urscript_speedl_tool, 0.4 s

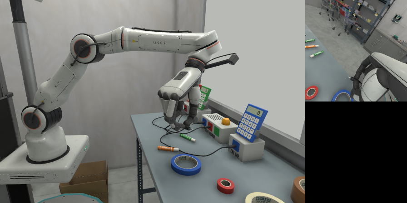R 95 243 535, 7 99 -9, -83 0 -56, 0, tips 24 54 153, 27 79 156, 9 63 90, -14 59 80, -31 59 72. Base. Camera 401, 0 27 96, 100 0 0

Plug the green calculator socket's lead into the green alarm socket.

speedl(in_tool([-0.067, -0.123, -0.101, 0.09, 0.01, -0.71]), a=5)
rq_move(255)
set_thumb([0.000, 0.000, 0.000])
set_index([0.000, 0.000, 0.000])
set_middle([0.000, 0.003, -0.003])
set_ring([0.000, 0.004, -0.002])
set_little([0.000, 0.000, 0.000])
set_base([0.000, 0.000, 0.000])
